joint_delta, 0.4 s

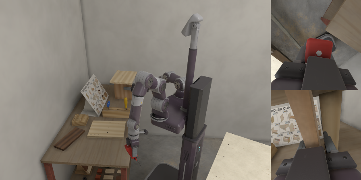R joints 23 89 23 24 -56 -62 35, 730 -294 908, 91 41 0, 41 -91 1, 46. L joints 85 15 31 120 1 14 -36, 88 470 929, 0 1 -100, 77 -64 0, 46. Torso joints 745. Base. Camera -517 1320 1908, 51 -73 -45, -82 -57 0

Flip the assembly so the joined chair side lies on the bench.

R499506494497500504502460 L500498499501500500500490 B500500500
